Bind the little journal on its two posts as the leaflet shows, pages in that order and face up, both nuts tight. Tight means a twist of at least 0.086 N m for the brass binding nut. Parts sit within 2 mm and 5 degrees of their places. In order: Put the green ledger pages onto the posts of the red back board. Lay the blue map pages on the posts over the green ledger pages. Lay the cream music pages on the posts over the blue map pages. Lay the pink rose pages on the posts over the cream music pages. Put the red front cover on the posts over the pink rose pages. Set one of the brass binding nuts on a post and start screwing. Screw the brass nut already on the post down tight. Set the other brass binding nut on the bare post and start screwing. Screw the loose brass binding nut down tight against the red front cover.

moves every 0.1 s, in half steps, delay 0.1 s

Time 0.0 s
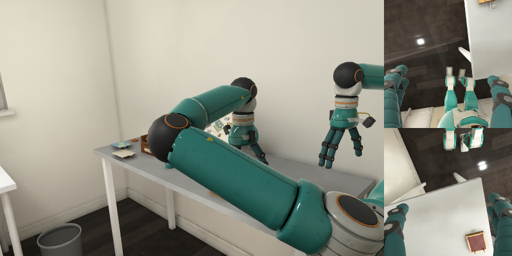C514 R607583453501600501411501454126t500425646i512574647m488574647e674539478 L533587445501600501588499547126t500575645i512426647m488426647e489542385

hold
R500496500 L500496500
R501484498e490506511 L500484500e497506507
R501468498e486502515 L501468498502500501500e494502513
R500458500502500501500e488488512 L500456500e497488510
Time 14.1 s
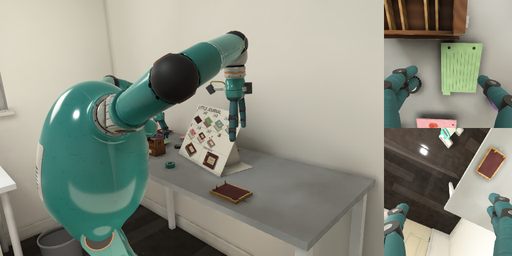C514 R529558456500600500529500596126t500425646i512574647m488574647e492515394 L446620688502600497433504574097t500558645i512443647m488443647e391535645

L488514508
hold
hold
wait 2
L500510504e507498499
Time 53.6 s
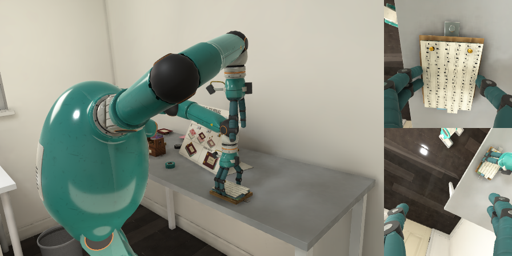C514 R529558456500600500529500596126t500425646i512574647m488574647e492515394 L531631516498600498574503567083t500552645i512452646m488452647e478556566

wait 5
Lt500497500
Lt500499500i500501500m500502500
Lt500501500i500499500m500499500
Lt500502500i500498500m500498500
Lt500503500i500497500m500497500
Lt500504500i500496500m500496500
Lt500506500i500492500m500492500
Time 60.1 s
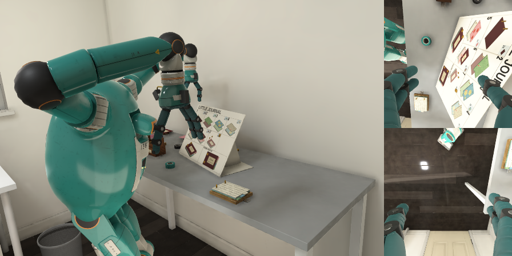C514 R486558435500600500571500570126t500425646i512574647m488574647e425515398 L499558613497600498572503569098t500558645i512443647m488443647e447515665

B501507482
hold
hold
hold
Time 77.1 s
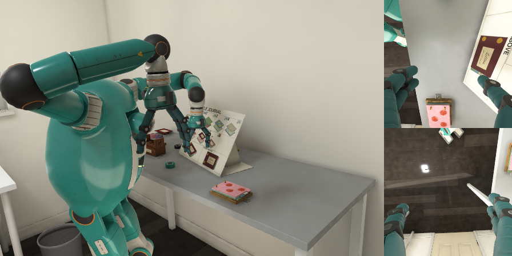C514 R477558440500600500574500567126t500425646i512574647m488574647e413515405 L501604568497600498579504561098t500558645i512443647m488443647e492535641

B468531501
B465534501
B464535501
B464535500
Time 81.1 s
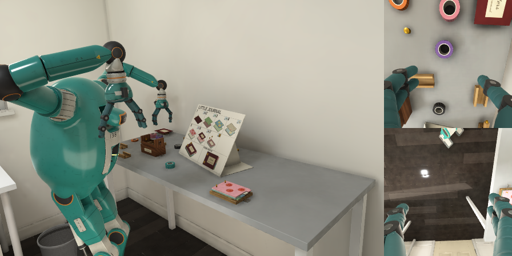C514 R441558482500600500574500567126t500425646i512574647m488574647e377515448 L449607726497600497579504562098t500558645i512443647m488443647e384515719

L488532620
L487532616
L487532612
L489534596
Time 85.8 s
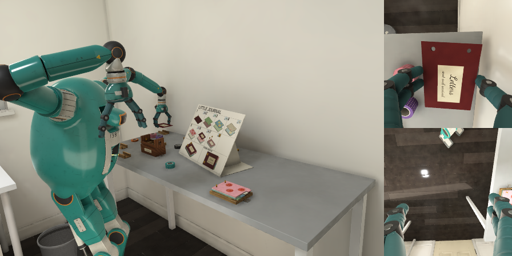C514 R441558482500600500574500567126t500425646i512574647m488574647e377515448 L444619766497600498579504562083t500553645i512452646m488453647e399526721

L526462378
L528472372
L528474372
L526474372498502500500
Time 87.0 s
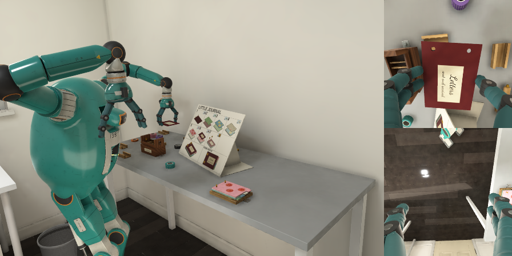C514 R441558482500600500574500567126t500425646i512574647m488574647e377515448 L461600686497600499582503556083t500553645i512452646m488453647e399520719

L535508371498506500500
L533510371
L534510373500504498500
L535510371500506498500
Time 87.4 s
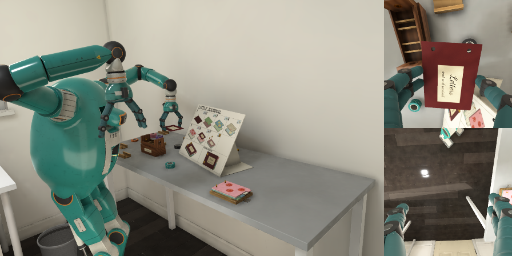C514 R441558482500600500574500567126t500425646i512574647m488574647e377515448 L468601658496600499584504553083t500553645i512452646m488453647e422526712

L533512371498506500500
L534510373498504500500e595522413
L534510375500504500500e586518404
L535510371500506498500e578520394
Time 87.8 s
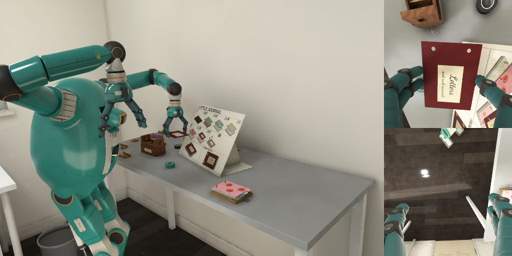C514 R441558482500600500574500567126t500425646i512574647m488574647e377515448 L476604630496600499586504550083t500553645i512452646m488453647e444533696

L535512371498506498500e568520390
L536516373
L536516375500504498500
L538520373500506498500
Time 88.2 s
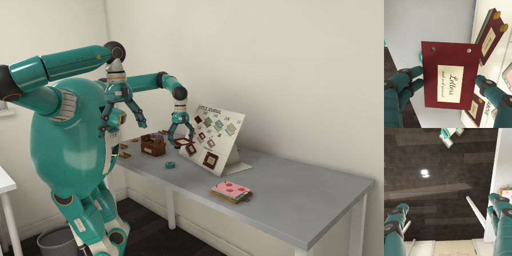C514 R441558482500600500574500567126t500425646i512574647m488574647e377515448 L484606602496600499588504547083t500553645i512452646m488453647e460537672

L538524377500506498500
L538526377498506498500
L538526379498506498500
L536524389
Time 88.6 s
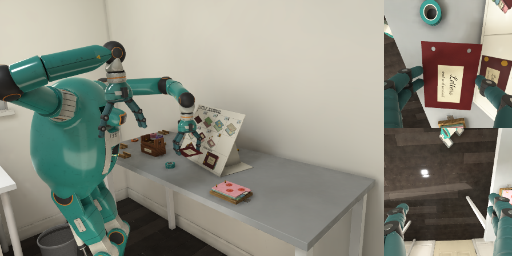C514 R441558482500600500574500567126t500425646i512574647m488574647e377515448 L492611575496600499590504544083t500553645i512452646m488453647e465543644

L530520408500504498500
L524516429
L519510452498504498500
L511506473
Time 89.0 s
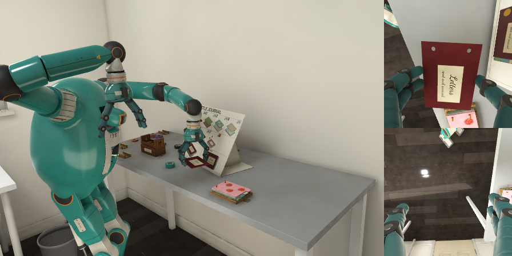C514 R441558482500600500574500567126t500425646i512574647m488574647e377515448 L498616554496600499591504541083t500553645i512452646m488453647e461547618

L505502489
L502500498500500498500
L502500500
L502500500500500498500
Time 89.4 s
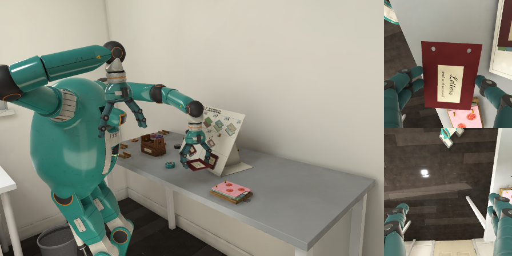C514 R441558482500600500574500567126t500425646i512574647m488574647e377515448 L499616550496600499592504540083t500553645i512452646m488453647e459548612

L500500500 B502498500
B507493500
B515485500
B522478500
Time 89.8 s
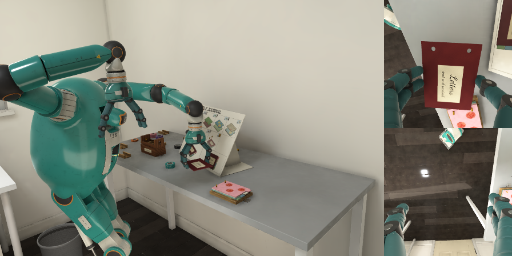C514 R442558481500600500574500567126t500425646i512574647m488574647e378515447 L500616550497600498592503540083t500553645i512452646m488453647e461548612

B527472500
B530469500
B531468501
B531468501
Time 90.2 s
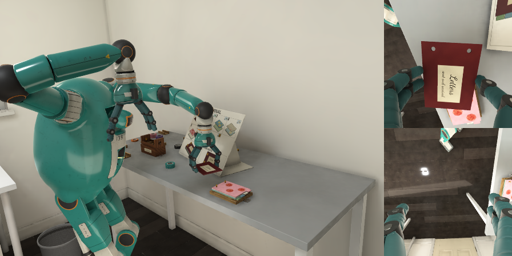C514 R452558468500600500574500567126t500425646i512574647m488574647e388515435 L510617537497600499592503540083t500553645i512452646m488453647e471548600

B528471500
B523476500
L498500502 B517483500
B509491500
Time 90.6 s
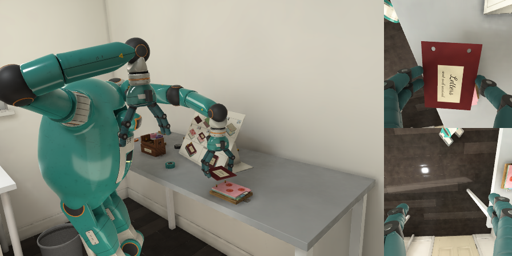C514 R464559455500600500574500567126t500425646i512574647m488574647e399515421 L522617523497600499592503540083t500553645i512452646m488453647e482548586

B503496502
B504495509
B509488520
B515480531
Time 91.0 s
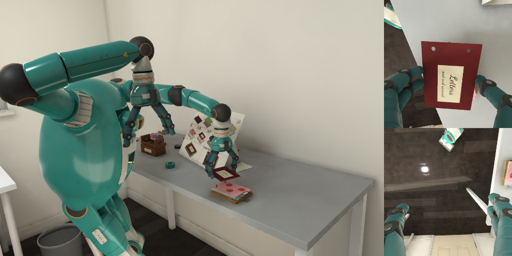C514 R467558453500600500573500568126t500425646i512574647m488574647e404515418 L524616522497600498591503541083t500553645i512452646m488453647e484548584

B519474540
B523470546
B525468550
B525468551
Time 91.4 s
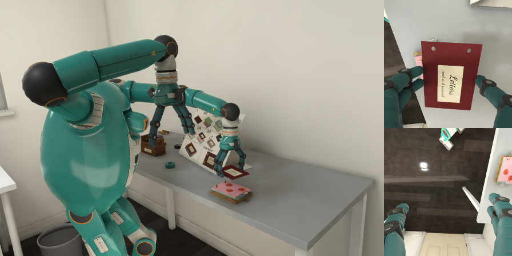C514 R485558450500600500565500576126t500425646i512574647m488574647e426515409 L535617526497600498586503551083t500553645i512452646m488453647e488548583

B524469550
B523471547
B519475540
B515480531
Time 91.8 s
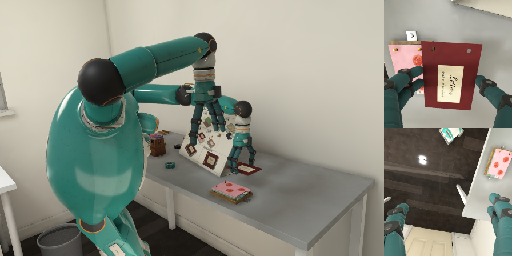C514 R510558451500600500553500585126t500425646i512574647m488574647e458515401 L548617533498600498577503563083t500553645i512452646m488453647e492548582

B510487521
B505494511
hold
hold
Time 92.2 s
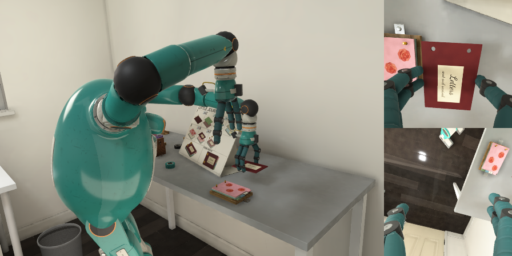C514 R522558452500600500547500588126t500425646i512574647m488574647e473515399 L553617537498600498573503569083t500553645i512452646m488453647e495548582

hold
hold
hold
hold
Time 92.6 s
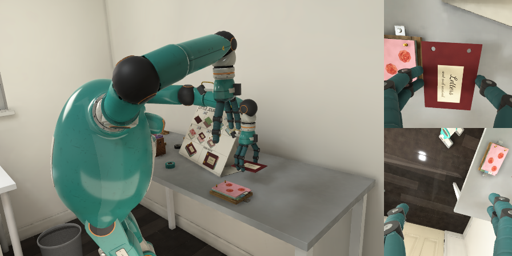C514 R521558453500600500547500588126t500425646i512574647m488574647e472515399 L553616537498600498573503569083t500553645i512452646m488453647e494548582

hold
L489500487
L478500472
L468498460
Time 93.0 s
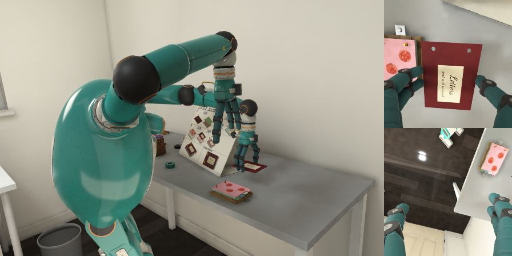C514 R521558453500600500547500588126t500425646i512574647m488574647e472515399 L552617536498600498573503569083t500553645i512452646m488453647e494548582

L460498450
L451502439
L447508436500502502500
L456516444
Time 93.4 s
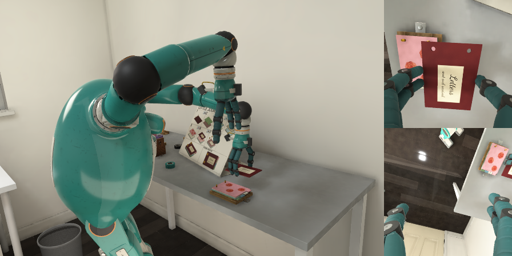C514 R521558453500600500547500588126t500425646i512574647m488574647e472515399 L544617525498600498573503569083t500553645i512452646m488453647e494548581

L465524457
L476524472
L486518482
L494510492
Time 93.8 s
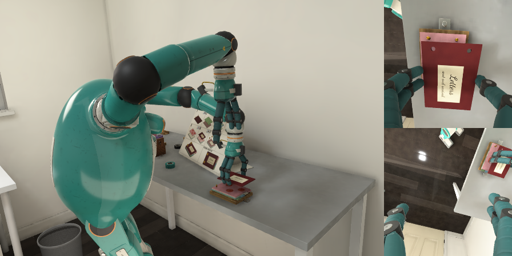C514 R521558453500600500547500588126t500425646i512574647m488574647e472515399 L536621516497600498573504568083t500553645i512452646m488453647e494550576

hold
hold
hold
L493506503
L486514505
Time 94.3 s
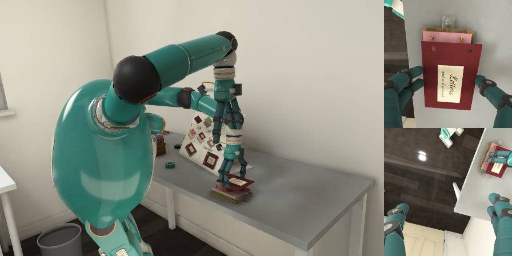C514 R521558453500600500547500588126t500425646i512574647m488574647e472515399 L535622515497600498573504568083t500553645i512452646m488453647e494551576

L482518506
L485516505500502500500
L487512503
L491508502
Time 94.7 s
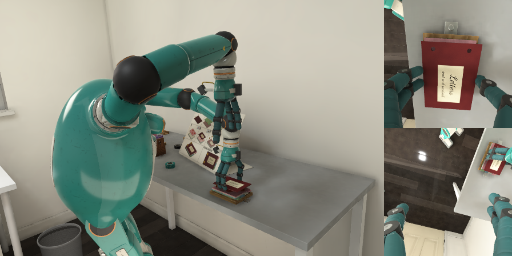C514 R521558453500600500547500588126t500425646i512574647m488574647e472515399 L532626516497600498574504568083t500553645i512452646m488453647e494552578

L498506501
L500506502
L500506500
L500506500
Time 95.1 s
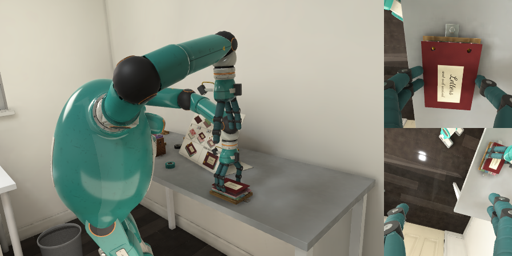C514 R521558453500600500547500588126t500425646i512574647m488574647e472515399 L531627516497600498574504567083t500553645i512452646m488453647e494553579

hold
L500504500
hold
hold
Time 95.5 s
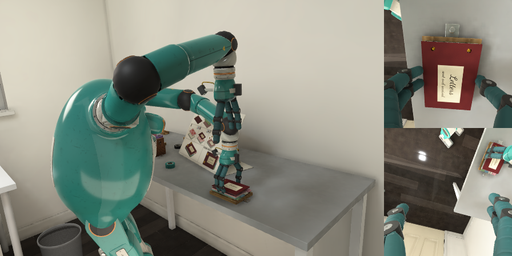C514 R521558453500600500547500588126t500425646i512574647m488574647e472515399 L531628516497600498574504567083t500553645i512452646m488453647e494553579

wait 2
L500502500
hold
L500504500
L500504500
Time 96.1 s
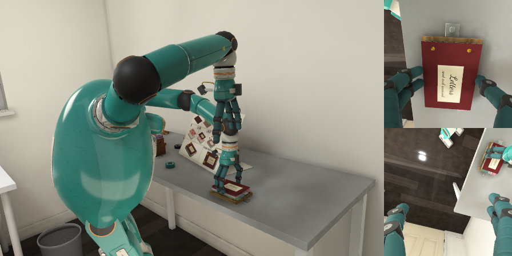C514 R521558453500600500547500588126t500425646i512574647m488574647e472515399 L531629516497600498574504567083t500553645i512452646m488453647e494554579

L500504500
hold
hold
hold
Lt500498500i500502500m500502500
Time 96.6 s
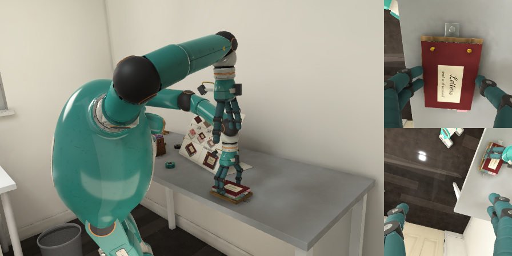C514 R521558453500600500547500588126t500425646i512574647m488574647e472515399 L531629516497600498574504567083t500553645i512452646m488453647e494554579

Lt500499500i500500501m500500501
Lt500502500i500498500m500498500
Lt500503500i500497500m500497500
Lt500504500i500496500m500496500
Lt500506500i500492500m500492500
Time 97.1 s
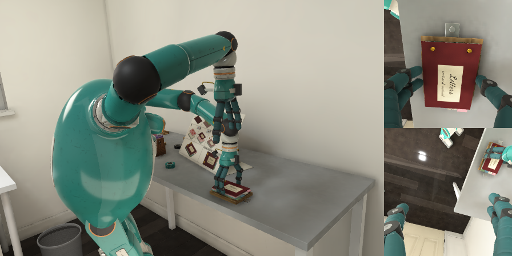C514 R521558453500600500547500588126t500425646i512574647m488574647e472515399 L531629516497600498574504567087t500555645i512450647m488450647e494554579

Lt500503500
hold
hold
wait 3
L500492500500500498500
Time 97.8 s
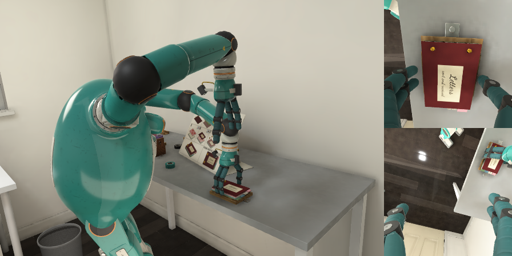C514 R521558453500600500547500588126t500425646i512574647m488574647e472515399 L531629516497600498574504567098t500558645i512443647m488443647e494554579

L500480500501500496500
L500468500503500497500
L498462500503500497500
L500468500
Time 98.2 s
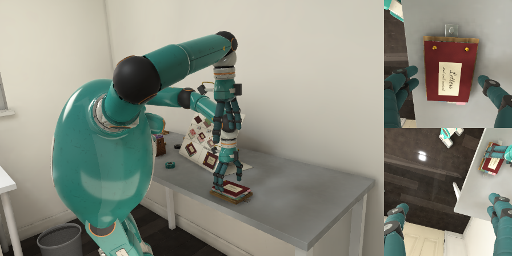C514 R521558453500600500547500588126t500425646i512574647m488574647e472515399 L531624516499600499574501567098t500558645i512443647m488443647e494551580

hold
L500498500
hold
hold
L494482509t500489500i500508500m500508500
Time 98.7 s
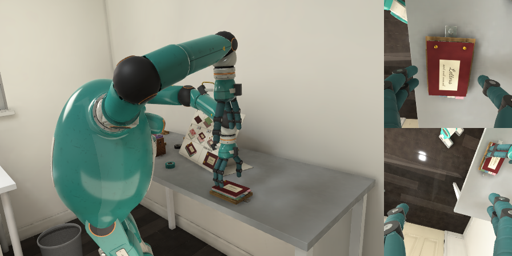C514 R521558453500600500547500588126t500425646i512574647m488574647e472515399 L531621516500600499574500567098t500558645i512443647m488443647e494549580

L487464522t500485500i500511500m500511500
L472462549i500511500m500511500
L456472574t500494500i500512500m500511500
L442478597i500512500m500511500
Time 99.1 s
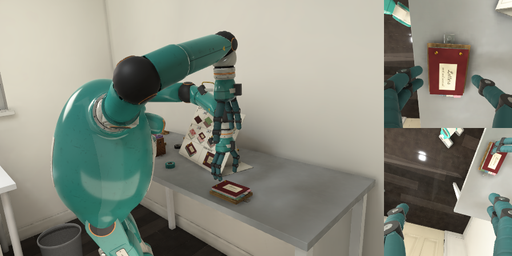C514 R521558453500600500547500588126t500425646i512574647m488574647e472515399 L527616521500600499574500567076t500546645i512452647m488452647e495545588

L434478608500498502500t500498500i500512500m500512500
L431478611501488502500t500495500i500512500m500512500
L431478611501476502500t500491500i500512500m500512500
L430480613501462502500t500488500i500512500m500512500
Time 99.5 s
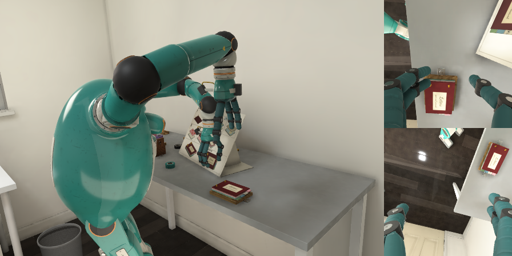C514 R521558453500600500547500588126t500425646i512574647m488574647e472515399 L514611543501600499571500570060t500542645i512466647m488465647e490539613

L432480615500454502500t500488500i500506500m500506500
L432480615500450502500t500488500i500505500m500506500
L432484614501448502500t500497499i500503499m500504499
L434488614501446502500t500491497i500511497m500511497
